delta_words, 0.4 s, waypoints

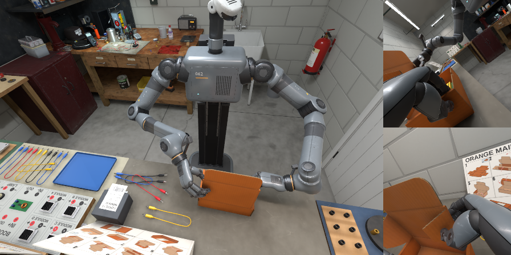R 30 665 348, 80 57 -18, -22 0 -98, 12, tips 17 37 120, 25 64 123, 6 67 123, -14 67 121. L 240 769 403, -49 87 10, 85 50 -17, 4, tips 17 -37 121, 24 -57 125, 6 -58 125, -14 -61 121. Base. Camera 831, -3 70 71, 100 4 0

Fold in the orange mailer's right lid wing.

R right 8 down 1 near 6 tipaway 0 close 12t502518493i499487496m500492498r500493498 L left 2 down 7 away 1 tipaway 0 close 4t505471486i498522489m500514493r500505498 B500500500
